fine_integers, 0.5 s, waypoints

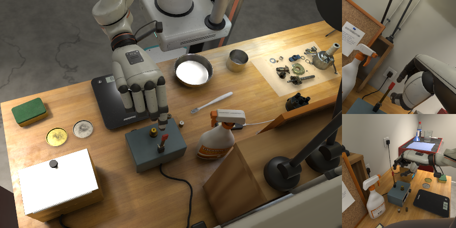R 373 583 229, -2 62 -78, -2 78 62, 21, tips 21 36 176, 22 96 178, 9 62 106, -14 57 94, -31 56 84. Camera 525 877 854, -27 -41 -87, -92 38 10
37264,58303,22936,350,-29559,-10260,2125,2131,3637,17639,2175,9598,17801,894,6187,10596,-1405,5739,9410,-3064,5551,8444

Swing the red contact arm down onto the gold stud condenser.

36673,62200,19896,125,-28968,-12006,1960,2132,3837,17639,2175,9400,17801,877,6253,10554,-1415,5778,9386,-3034,5554,8425
